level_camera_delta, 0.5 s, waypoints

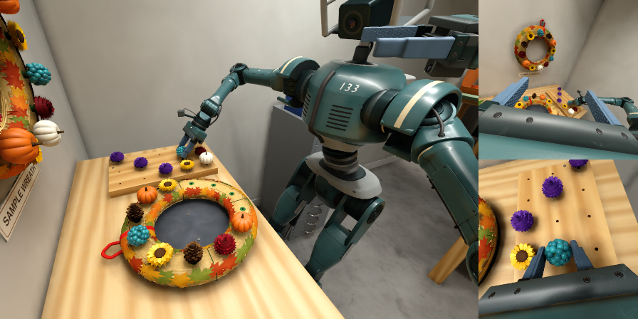R -210 436 768, -52 79 -32, -53 0 85, 47. L 198 3 356, -95 7 30, 29 -12 95, 110. Base. Camera 473, 3 51 86, 100 -5 0

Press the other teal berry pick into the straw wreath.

R523435443500500500491 L501500500 B500500500
